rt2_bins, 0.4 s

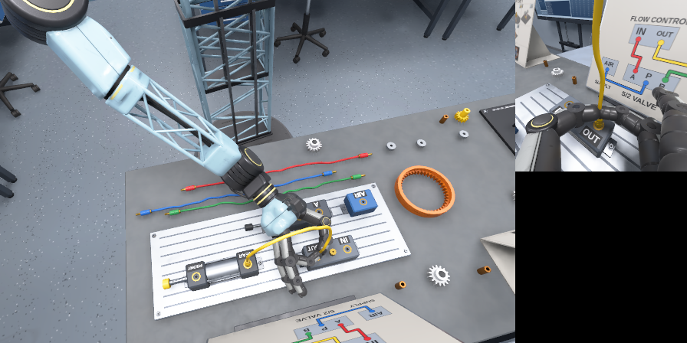R 791 -79 88, 86 38 -35, 40 -92 0, 0, tips 0 -13 157, 30 95 176, 0 5 158, -30 94 176. Base. Camera 906 -273 781, -48 18 -86, 37 93 -2

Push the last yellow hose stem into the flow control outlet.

0 128 128 132 128 128 128 255 128 110 137 128 144 119 128 155 143 128 145 118 128 128 128
